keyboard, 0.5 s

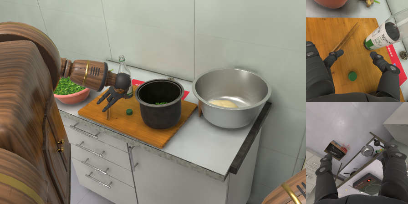R 350 641 333, 0 100 0, -21 0 98, 126, tips 0 -75 145, 23 74 147, 0 74 147, -23 74 147. L -236 807 1209, -24 70 67, 78 -27 56, 67, tips 0 43 145, 23 -100 131, 0 -42 147, -23 -103 129. Camera 915, -5 58 81, 100 8 0

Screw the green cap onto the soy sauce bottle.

L> d10 f7 s13 k14 q10 l8 x18 thumb 0 -7 -1 index 0 1 1 middle 0 13 -1 ring 0 3 2
